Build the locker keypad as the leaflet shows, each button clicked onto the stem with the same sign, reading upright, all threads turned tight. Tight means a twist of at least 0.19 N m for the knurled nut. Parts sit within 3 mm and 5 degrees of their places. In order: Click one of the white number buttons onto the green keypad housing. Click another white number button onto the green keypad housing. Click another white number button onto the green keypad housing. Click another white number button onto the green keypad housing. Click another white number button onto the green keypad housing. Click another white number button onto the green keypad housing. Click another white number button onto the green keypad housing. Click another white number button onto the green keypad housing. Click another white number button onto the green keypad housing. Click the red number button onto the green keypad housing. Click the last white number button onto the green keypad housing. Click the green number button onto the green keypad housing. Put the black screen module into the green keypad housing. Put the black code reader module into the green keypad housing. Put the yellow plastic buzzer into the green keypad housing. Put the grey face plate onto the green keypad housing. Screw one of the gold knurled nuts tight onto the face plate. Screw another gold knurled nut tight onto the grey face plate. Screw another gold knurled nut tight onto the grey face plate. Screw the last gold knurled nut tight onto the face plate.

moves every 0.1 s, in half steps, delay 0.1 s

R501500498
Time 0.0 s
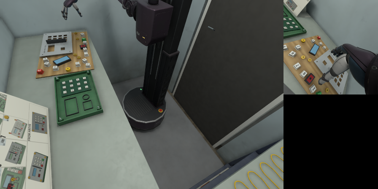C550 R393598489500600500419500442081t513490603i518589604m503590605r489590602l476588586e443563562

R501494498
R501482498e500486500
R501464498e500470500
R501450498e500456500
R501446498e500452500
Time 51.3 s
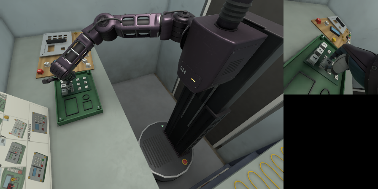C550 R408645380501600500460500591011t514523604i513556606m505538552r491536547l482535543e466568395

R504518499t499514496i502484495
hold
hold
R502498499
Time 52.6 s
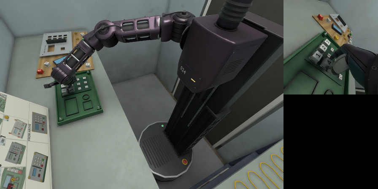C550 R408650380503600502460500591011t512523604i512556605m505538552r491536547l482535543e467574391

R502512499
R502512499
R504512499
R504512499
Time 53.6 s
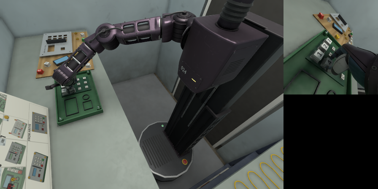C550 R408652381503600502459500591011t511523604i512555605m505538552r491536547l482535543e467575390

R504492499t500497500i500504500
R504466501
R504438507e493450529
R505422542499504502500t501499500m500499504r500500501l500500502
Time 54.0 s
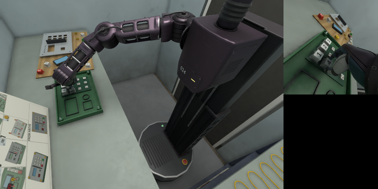C550 R408649381502600502460499591016t511520604i512559606m505538552r491536547l482535543e467571393

R510428582499510502500m500498506r500498505l500499503e505436584
R516454616498516501500m500499507r500499504l501497504e513450592
R517478634498518501500m500500505r500498506l501498504e519470590
R518494640500518500500m500501504l500500503e527486588
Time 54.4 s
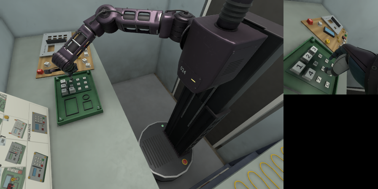C550 R410637397501600501466500594016t512519604i512560606m505536559r491535551l482533546e469561410

R517498643501518502500m500500502r500499504l500500502e533502588
R517498643501518502500m500500502r500500502e535508582
R517500636501516502500l500500501e534508569
R516498616500514500500e527506551
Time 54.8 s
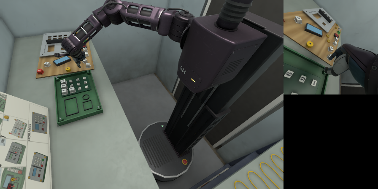C550 R413637425500600500478500597016t512519604i512560606m505536562r491534555l482533549e475561426

R513498584500510500500e520504534
R509498554501508502500l501500501e512502520
R504498528
R503498512
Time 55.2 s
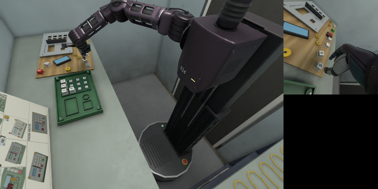C550 R415637441499600500484500599016t512519604i512560606m505536562r491534555l482533550e478561431

hold
hold
R501498498
hold
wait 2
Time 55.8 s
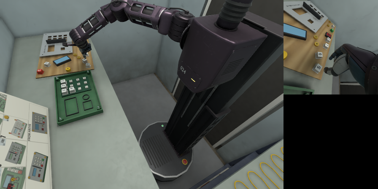C550 R415637442499600500484500599016t512519604i512560606m505536562r491534555l482533550e478561431

R502518499t500496501i500503500
R501538498499498498500
R501558498499496498500
R501566498499494498500t501499500
R501562498500496500500
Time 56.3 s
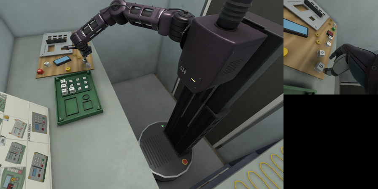C550 R415645442500600500483500598021t512516605i512563606m505536562r491534555l482533550e476567427

R502548499
R502530499
R503518497
hold
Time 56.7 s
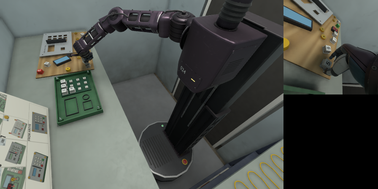C550 R414654442501600500481500598021t513516605i512563606m505536562r491534555l482533550e475572424

R502500499
hold
R502498499
hold
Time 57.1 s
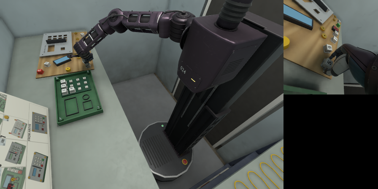C550 R414655441500600500481500598021t513516605i512563606m505536562r491534555l482533550e475573424

Rt500506500i500494500
hold
Rt500506500i500494500
Rt500505500i501493500
Rt500505500i501493500
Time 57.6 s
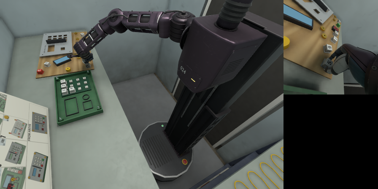C550 R414655441500600500481500598013t513521605i513557606m505536562r491534555l482533550e475573424

Rt500503499i500496499
Rt501509497i501491497m500500499r500500499l500500499
Rt501514496i502486495m500500497r500500497l500500498
R504484499t501516495i502485495
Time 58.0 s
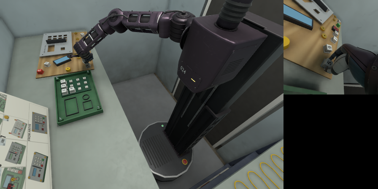C550 R414655441500600500481500598011t513522604i513555605m505536561r491534554l482533549e475573424

R504458499t501516495i502485495m500500497l501500498
R501430487500498500500m500500497r500500498l501500498
R495410468500496500500t501515496r500500498
R491418436500492500500m500500497r500500498l500500498
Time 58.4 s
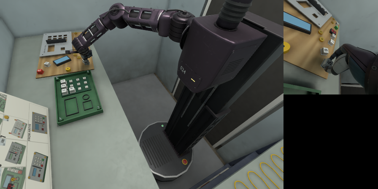C550 R414644439500600500480500598010t513523604i513555605m506537558r492534552l483533547e477565428

R484448405500488500500
R477480380500484500500m500500497r500500498l500500498
R475496372500484500500
R477500373500484500500
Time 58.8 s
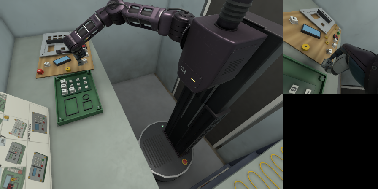C550 R410637419500600500471500596011t513522604i513555605m506537554r492533550l482533545e473563421

R478498375500484500500m500501498r500501498l500501499
R479506379500486500500
R480518385498486501500e477520409
R486536411498488501500
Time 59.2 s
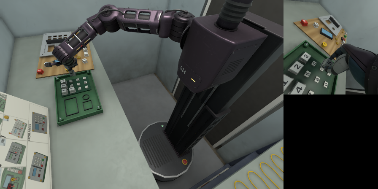C550 R405638398500600500463500593011t513522604i513555605m506537553r492534548l482534544e469565409

R492548450r500501499l500501499
R501548487
R502534501501500502500
R502516501
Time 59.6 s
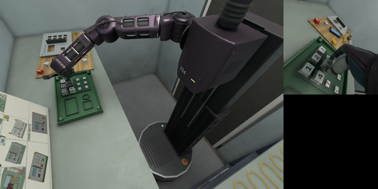C550 R404648390500600500459500591011t513522604i513555605m506538553r492535547l482535543e467572397

hold
hold
hold
R502498501
hold
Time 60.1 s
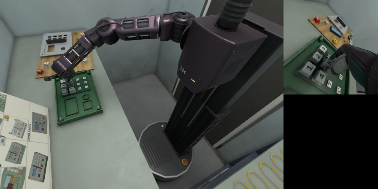C550 R404648389500600500459500591011t513522604i513555605m506538553r492535547l482535543e467573396

hold
hold
R502498499501500496500
R502500501504498493500
hold
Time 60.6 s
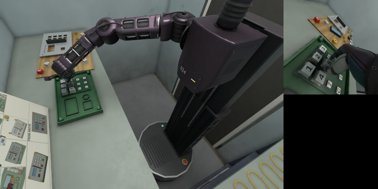C550 R404648390501600500459500591011t513522604i513555605m506538552r492535547l482535543e467573395

R502502501
R502504501
R502506499
R501508498
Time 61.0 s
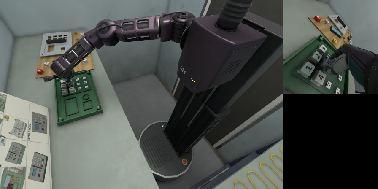C550 R404649390503600502458500591011t513522604i513555605m506538552r492535547l482535543e467574394

R501510498
R504514499
R504514501
R502512501
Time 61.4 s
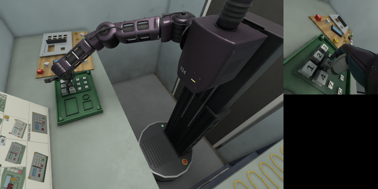C550 R404652390503600502458500591011t513522604i513555605m506538553r492535547l482535543e468576393

R502510499
R502510499
hold
hold
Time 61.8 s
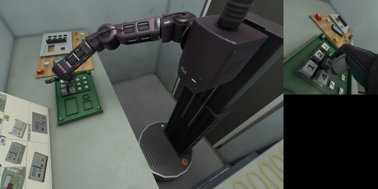C550 R404652390503600501458500591011t513522604i513554605m506538552r492535547l482535543e468577392

R504504499t501508498i501493498
R504500499t500501500i500500501
R502498499t500498500i500502500
R502492499t500496500i500503500
R504472499
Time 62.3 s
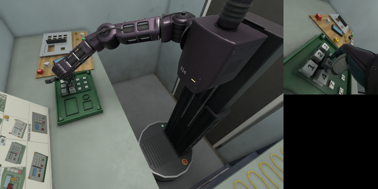C550 R404652390503600502458500591013t512521604i512556606m506538552r492535547l482535543e468577393

R506448500499500502500
R520428513499492502500i500502500m500500502r500500501l500500501e498430567
R541422528499480502500m500499505l500500502
R567444546499466502500m500498506r500499505l500499503
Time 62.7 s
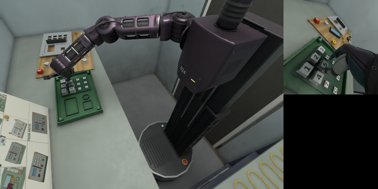C550 R405642391502600501455500589017t513518604i512559605m506537553r492535548l482535543e468565405

R584474557498456501500m500499506r500499504l500499503
R595494565498452501500t500501500m500500505
R592500562498452501500m500500502r500500502l501498503
R578500549498460501500m500500502r500500504l501499503
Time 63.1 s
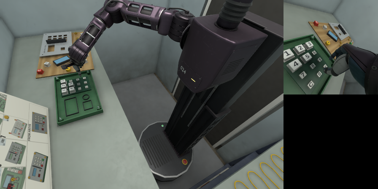C550 R421637402500600500432500573017t513518604i512560605m506536561r492534552l481534547e479559432

R557500534500470500500m500501501
R531500516r500500502
R512500505499494498500l500500501
hold
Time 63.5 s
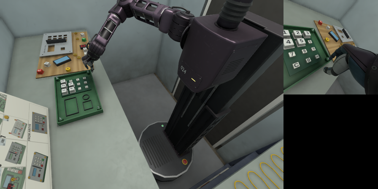C550 R431637408499600500420499560017t513519604i512560605m506537562r492534555l482533549e486560441

hold
hold
B502497498
B506488494
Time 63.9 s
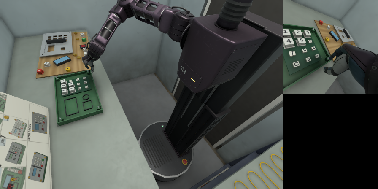C550 R430637408500600500420500560017t513519604i512560605m506537562r492534555l482533550e486560441

B512475488
B519463482
B523454478
B525450475
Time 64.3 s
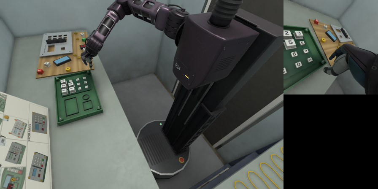C550 R423637421500600500422500563017t513519604i512560605m506537562r492534555l482533550e478560455

B525449475
B524452476
B521459480
B516470485
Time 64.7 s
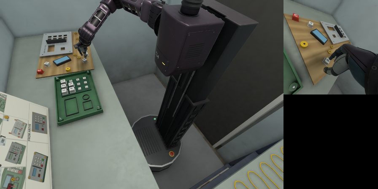C550 R409637447500600500427501568017t513519604i512560605m506537562r492534555l482533550e467560475

B508484492
hold
hold
R506496498
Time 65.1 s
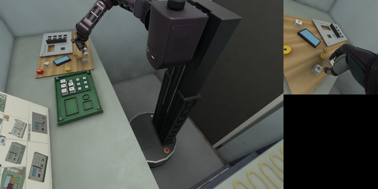C550 R406637454500600500428500570017t513519604i512560605m506537562r492534555l482533550e465560479

hold
hold
hold
hold
